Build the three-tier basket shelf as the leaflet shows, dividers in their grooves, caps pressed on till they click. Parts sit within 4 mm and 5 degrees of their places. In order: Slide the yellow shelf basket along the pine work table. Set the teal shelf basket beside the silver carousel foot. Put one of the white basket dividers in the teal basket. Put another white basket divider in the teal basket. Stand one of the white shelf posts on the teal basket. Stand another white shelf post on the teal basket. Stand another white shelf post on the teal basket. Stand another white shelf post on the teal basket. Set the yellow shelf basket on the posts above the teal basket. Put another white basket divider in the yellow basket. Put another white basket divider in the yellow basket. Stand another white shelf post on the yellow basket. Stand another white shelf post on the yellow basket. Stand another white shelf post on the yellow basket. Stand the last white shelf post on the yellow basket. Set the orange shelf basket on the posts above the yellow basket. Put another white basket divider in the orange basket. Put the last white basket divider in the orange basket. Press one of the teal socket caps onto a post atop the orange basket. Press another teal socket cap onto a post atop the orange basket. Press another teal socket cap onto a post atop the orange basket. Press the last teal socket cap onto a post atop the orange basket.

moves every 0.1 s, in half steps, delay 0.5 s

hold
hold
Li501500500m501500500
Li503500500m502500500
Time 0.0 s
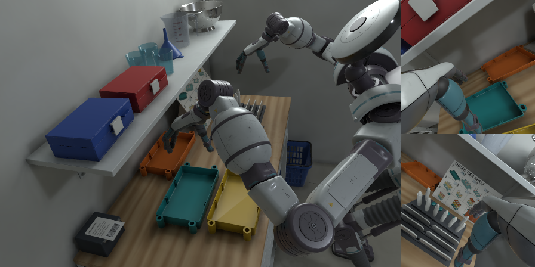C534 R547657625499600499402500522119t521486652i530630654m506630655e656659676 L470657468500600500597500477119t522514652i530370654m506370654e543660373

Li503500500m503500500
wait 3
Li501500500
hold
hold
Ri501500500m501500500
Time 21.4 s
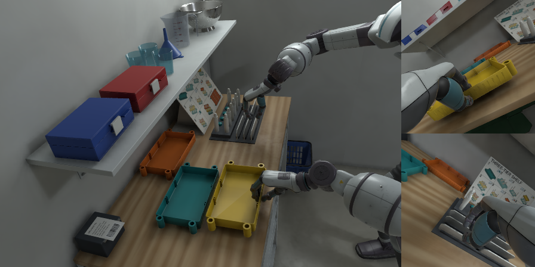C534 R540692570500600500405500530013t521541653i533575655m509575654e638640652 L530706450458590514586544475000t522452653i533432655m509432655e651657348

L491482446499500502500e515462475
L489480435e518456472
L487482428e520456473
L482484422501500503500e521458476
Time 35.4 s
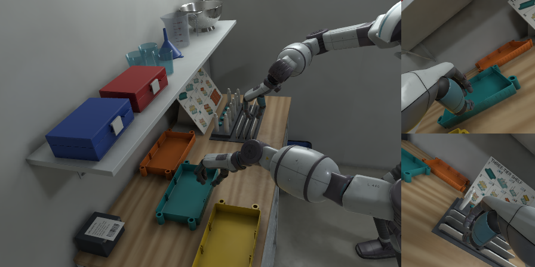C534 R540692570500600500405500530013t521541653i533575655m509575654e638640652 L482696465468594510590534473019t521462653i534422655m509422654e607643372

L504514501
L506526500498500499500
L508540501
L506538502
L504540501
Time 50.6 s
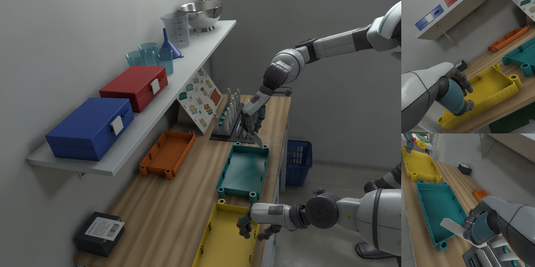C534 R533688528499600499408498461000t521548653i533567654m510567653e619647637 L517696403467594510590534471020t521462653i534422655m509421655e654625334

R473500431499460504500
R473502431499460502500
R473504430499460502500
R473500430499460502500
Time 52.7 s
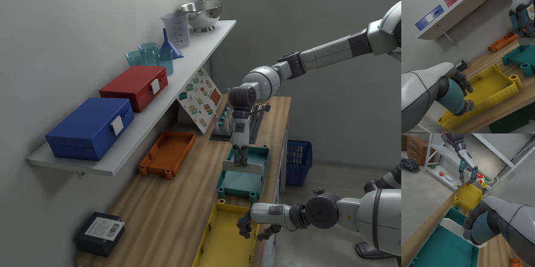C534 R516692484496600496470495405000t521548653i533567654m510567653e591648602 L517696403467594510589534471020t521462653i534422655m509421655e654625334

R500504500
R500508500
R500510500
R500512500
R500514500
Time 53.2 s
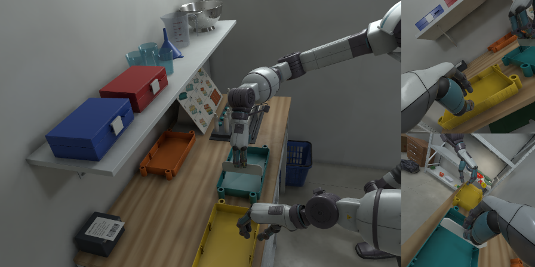C534 R516693484497600495470494405000t521548653i534567654m508567653e591649602 L517696403467594510589534471020t521462653i534422655m509421655e654625334

hold
hold
R500502500
R500502500500500500500
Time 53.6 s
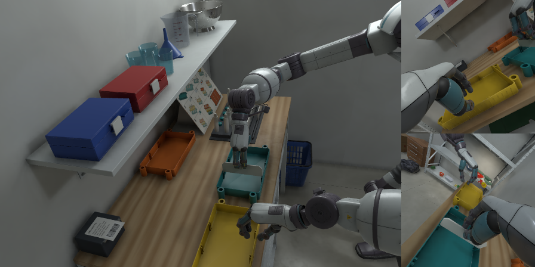C534 R516694484497600495470494405000t521548653i534567655m508567653e591649602 L517696403467594510590534471020t521462653i534422655m509421655e654625334

hold
R500498500
R500490500
R498484499
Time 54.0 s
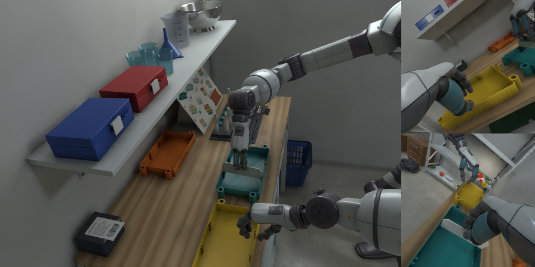C534 R516696484497600495470494405000t521548653i534568655m508567653e591650602 L517696403467594510589534471020t521462653i534422655m509421655e654625334

R498482499
R500486500
hold
hold
hold
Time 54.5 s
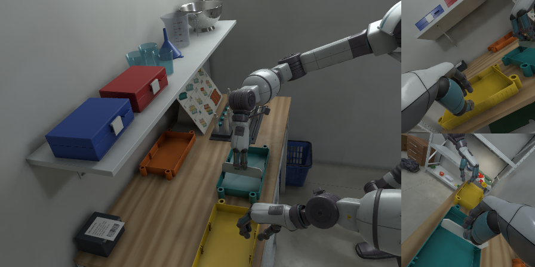C534 R516695484497600495470494405000t521548653i534568655m508567653e591649602 L517696403467594510590534471020t521462653i534422655m509421655e654625334

R498504499499498497500
R498508499499498496500
R498510499
R500510500
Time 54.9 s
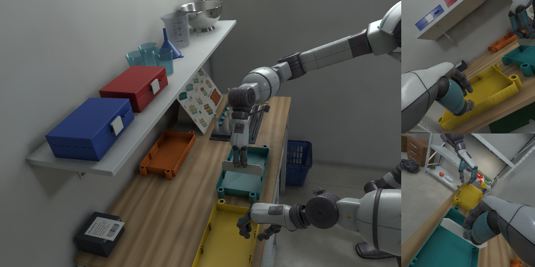C534 R516692484497600495470494405000t521548653i534567655m508567653e591649602 L517696403467594510589534471020t521462653i534422655m509421655e654625334

R500512500
R502514501
R500510500
hold
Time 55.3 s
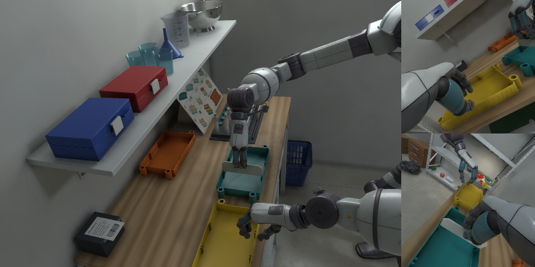C534 R516694484499600495470495405000t521548653i534567655m508567653e591649601 L517696403467594510590534471020t521462653i534422655m509421655e654625334

hold
hold
R501510498
R500518500
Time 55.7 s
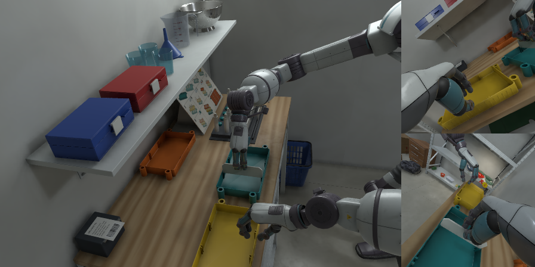C534 R516696484499600495470495405000t521548653i534567655m508567653e591650601 L517696403467594510589534471020t521462653i534422655m509421655e654625334

R502526501
R500526500e502506501
R500526500e503506499
R500520500e503506499
R500510500e503504499
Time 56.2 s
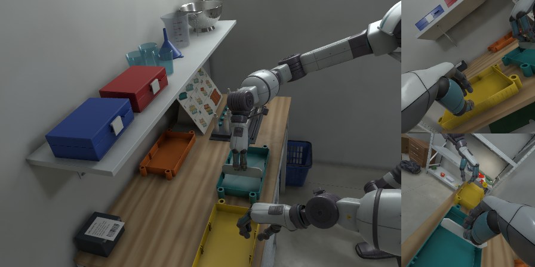C534 R516698484499600495470495405000t521548653i534567655m508567653e591651600 L517696403467594510589534471020t521462653i534422655m509421655e654625334

hold
hold
hold
Rt501513496i498493498m500494497
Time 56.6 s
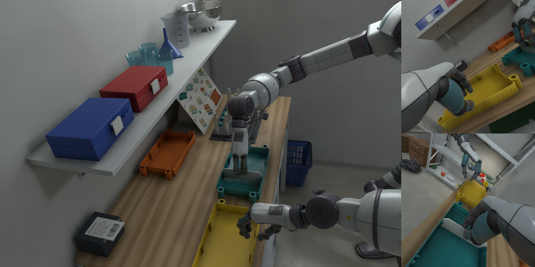C534 R516703484499600495470495405000t521548653i534567655m508567653e592653600 L517696403467594510589534471020t521462653i534422655m509421655e654625334

R500500500t500504499i499498499m500498499
Rt500499500i500501500m500501500
hold
R500498500i500501500m500501500
R500496500t500499500i500501500m500501500
R498486499t500497500i500503500m500503500
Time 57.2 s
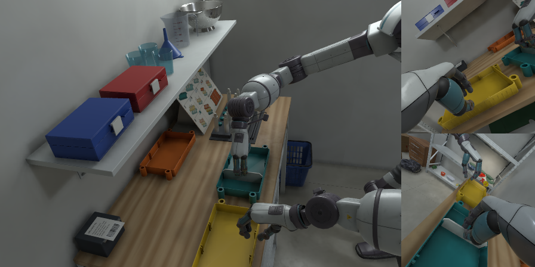C534 R516703484499600495470495405000t521547653i534568655m508567654e592653600 L517696403467594510589534471020t521462653i534422655m509421655e654625334

R499476502t500495500i500506500m500505500
R502464507500502500500i500505500
R506460515500504500500
R510470537501512498500m501501501
R517488563501522498500
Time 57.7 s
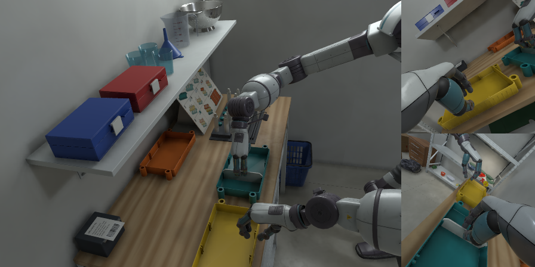C534 R516703484499600495470495405003t521546653i534570655m508569654e592652600 L517696403467594510589534471020t521462653i534422655m509421655e654625334

R525502589499532497500e549494585
R531502601498536499500e562490597
R534500611501538498500
R534500611501538498500m500501500
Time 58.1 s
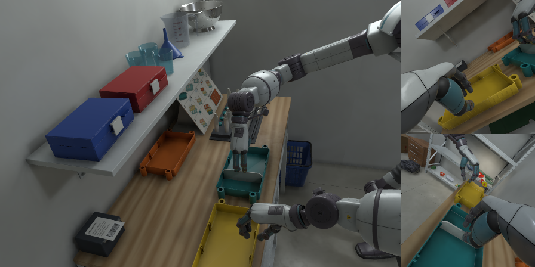C534 R516696486498600495469495405013t521541653i534575655m508574654e593650604 L517696403467594510589534471020t521462653i534422655m509421655e654625334

R532496610501540498500
R532498610501540498500
R532498610503540499500
R531498612503538499500e575470572
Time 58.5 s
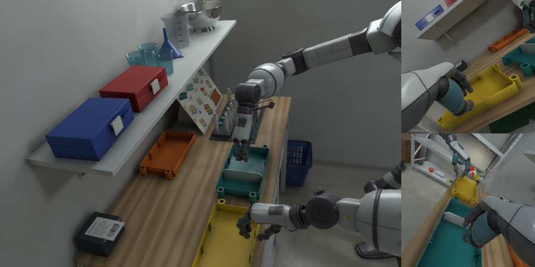C534 R521695504498600495448495414013t521541653i534575655m509575655e604648622 L517696403467594510589534471020t521462653i534422655m509421655e654625334

R532498610501538498500e573464570
R532496610501540498500
R532498610501540496500 L500502500
R532496610503540499500
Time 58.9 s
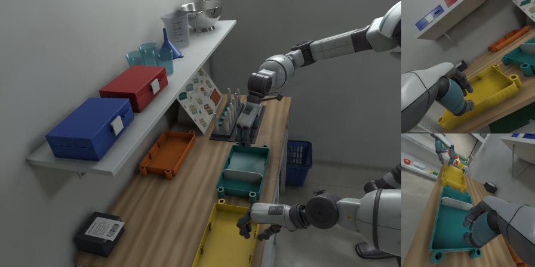C534 R528695526498600496427496432013t521541653i534575655m509575655e620645639 L517696403467594510589534471020t521462653i534422655m509421655e654625334

R531496612503540499500
R532498610503538499500
R531498612501538496500
R532498610501540496500
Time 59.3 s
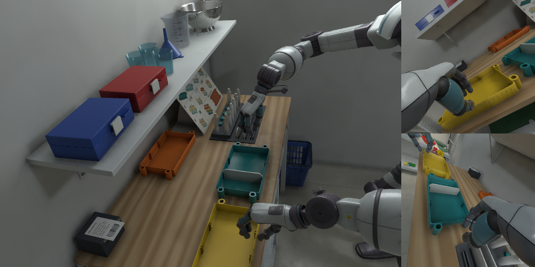C534 R535694548498600497411497455013t521541653i534575655m509575655e636639652 L517697403467594510590534471020t521462653i534422655m509421655e654625334

R531496612503540499500e563438532
R532496610503540499500
R532496610503538499500
R531496606501538498500
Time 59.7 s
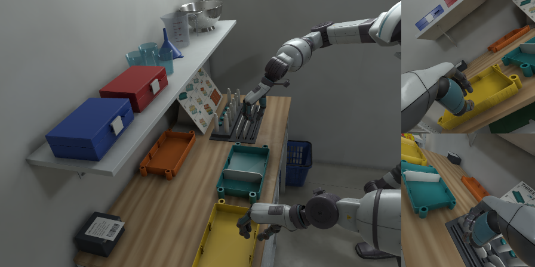C534 R541693571498600498402498480013t521541653i534575655m509575655e651630661 L517696403467594510589534471020t521462653i534422655m509421655e654625334

R525494593503534499500
R520498577503528499500
R513508549501518498500
R507516528501510498500
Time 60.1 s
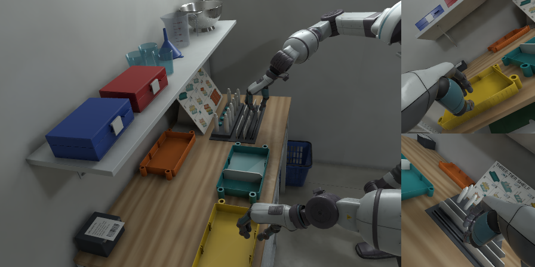C534 R548693593499600499400499508013t521541653i534575655m509575655e664617667 L517696403467594510589534471020t521462653i534422655m509421655e654625334

R503516510
hold
hold
hold
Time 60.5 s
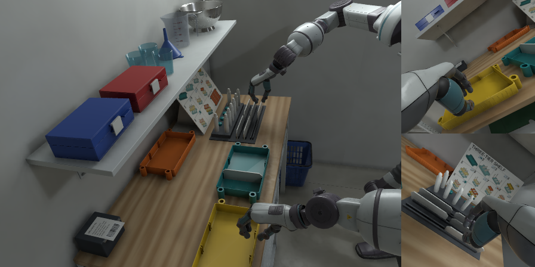C534 R553692611499600500404499529013t521541653i534575655m509575655e671609669 L517696403467594510589534471020t521462653i534422655m509421655e654625334

R498512499
R496526501
R496540501
R496542501t500502500i500498500m500498500
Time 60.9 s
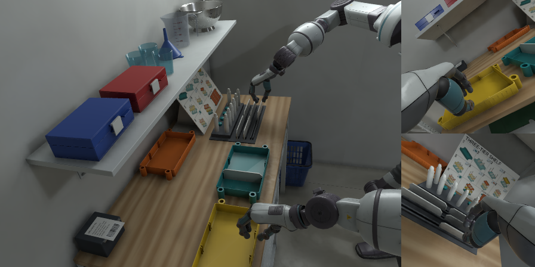C534 R554694613500600500405500532013t521541653i534575655m509575655e671609669 L517696403467594510590534471020t521462653i534422655m509421655e654625334

R497536501t500505500i500494500m500494500
R500526500
R503516499t500505500i500494500m500495500
R503516499t500504500i500494500m500496501
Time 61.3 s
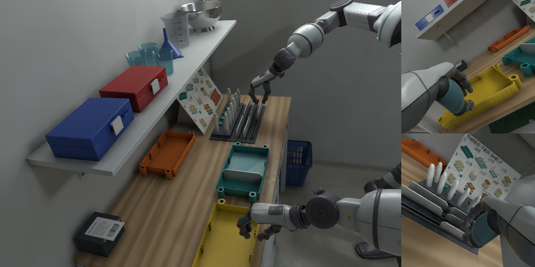C534 R553698613500600500405500532013t521541653i534575655m509575655e670611669 L517696403467594510590534471020t521462653i534422655m509421655e654625334

Rt500504499i499498499m500501500
Rt501510496i498496498m500497498
Rt502517493i498494496m499495496
Rt502517493i499493497m499494497
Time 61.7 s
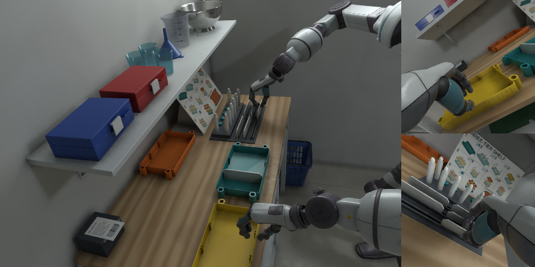C534 R553703613499600501405499532002t521545653i534569655m509568654e669613668 L517696403467594510589534471020t521462653i534422655m509421655e654625334

R503506499t502517494i499493497
R502496501
R500486500m500493497
R500476500
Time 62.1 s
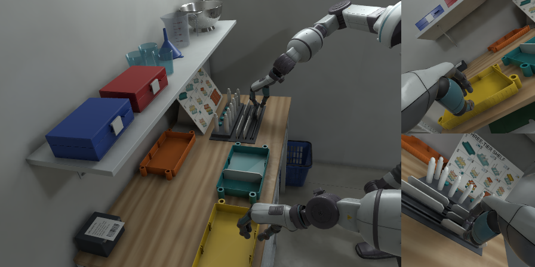C534 R553703613499600501405498532000t521547652i533567654m509567653e669613668 L517696403467594510589534471020t521462653i534422655m509421655e654625334

R500472500
R500478500
R500488500
hold
hold
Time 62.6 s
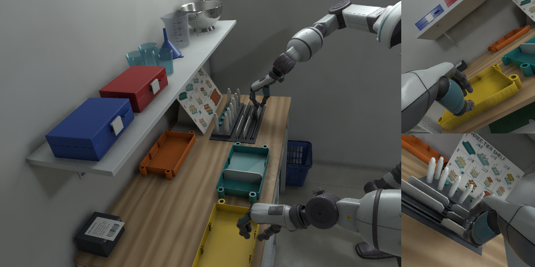C534 R553701613500600500405500532000t521548652i533567654m509567653e670612669 L517697403467594510590534471020t521462653i534422655m509421655e654625334

hold
hold
R501490498500498500500
R499480496
